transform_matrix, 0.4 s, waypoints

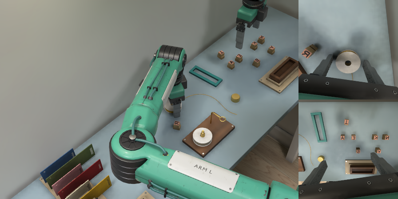R 489 -307 955, 0 0 -100, 0 -100 0, 110. L 600 -26 812, 0 -1 -100, 78 -62 0, 76. Camera 131 640 1785, 42 -50 -76, -81 -58 -7
right matrix: 1.000 -0.001 -0.002 0.489 -0.001 -1.000 0.002 -0.307 -0.002 -0.002 -1.000 0.955; gripper: 0.110
left matrix: 0.624 0.782 0.001 0.600 0.782 -0.624 -0.006 -0.026 -0.004 0.005 -1.000 0.812; gripper: 0.076

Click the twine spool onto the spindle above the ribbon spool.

right matrix: 1.000 -0.001 -0.001 0.490 -0.001 -1.000 0.001 -0.307 -0.001 -0.001 -1.000 0.955
left matrix: 0.624 0.782 0.001 0.600 0.782 -0.624 -0.007 -0.026 -0.005 0.005 -1.000 0.815; gripper: 0.042
